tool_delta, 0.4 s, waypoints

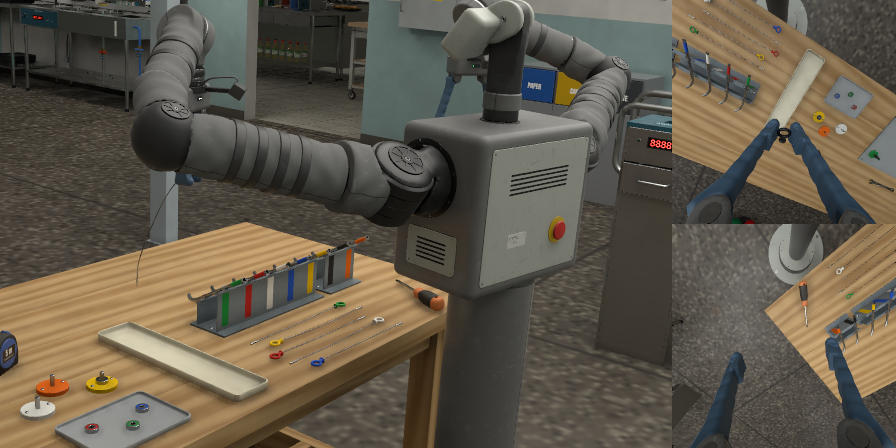R 309 346 2047, 0 100 0, -91 0 -41, 124. L -243 385 1595, 3 100 -1, -31 0 -95, 16. Camera 733, 2 28 96, 100 -6 0

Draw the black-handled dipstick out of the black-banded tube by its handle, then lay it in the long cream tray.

L500500500500500500495
